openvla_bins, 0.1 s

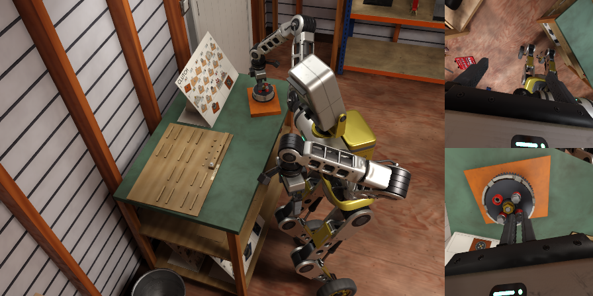R 183 -302 2112, 10 66 75, 15 73 -67, 11. L 198 137 1272, 10 66 75, -24 -71 66, 110. Base. Camera 1527, -10 -66 -75

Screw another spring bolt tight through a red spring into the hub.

128 128 128 128 128 128 16 128 128 128 128 128 128 255 128 128 128
